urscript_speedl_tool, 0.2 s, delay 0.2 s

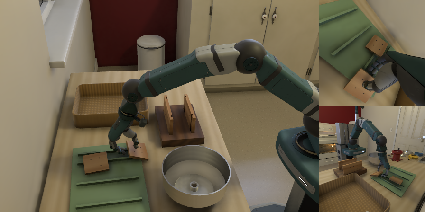R -97 808 882, 37 92 12, -91 38 -13, 33, tips 15 23 124, 21 71 126, 4 71 125. Base. Camera 853, 1 58 82, 100 -1 0

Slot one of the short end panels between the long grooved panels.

speedl(in_tool([-0.006, 0.000, 0.014, 0.64, 0.13, -0.05]), a=5)
rq_move(167)
set_thumb([0.000, 0.000, 0.000])
set_index([0.000, 0.000, 0.000])
set_middle([0.000, 0.000, 0.000])
set_base([0.000, 0.000, 0.00])
